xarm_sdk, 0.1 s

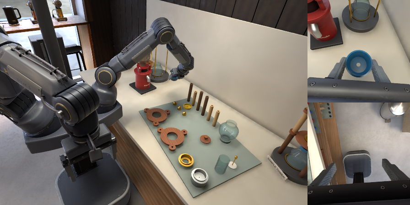R 511 -57 318, 0 0 -100, 0 -100 0, 110. L 39 694 156, -62 17 -77, 27 96 0, 58. Base. Camera 851 -121 781, -63 50 -60, 60 80 4
right.set_servo_cartesian([510.5, -57.3, 317.9, 179.9, 0.1, 0.0])
right.set_gripper_position(850)
left.set_servo_cartesian([39.3, 694.1, 156.4, -179.8, -39.9, 164.2])
left.set_gripper_position(451)
base.move(0.0, 0.0, 0.0)

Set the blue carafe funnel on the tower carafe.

right.set_servo_cartesian([510.7, -57.2, 317.8, 180.0, 0.1, 0.0])
left.set_servo_cartesian([-14.5, 714.4, 160.3, -179.7, -40.0, 172.6])
left.set_gripper_position(377)
base.move(0.0, 0.1, 0.0)
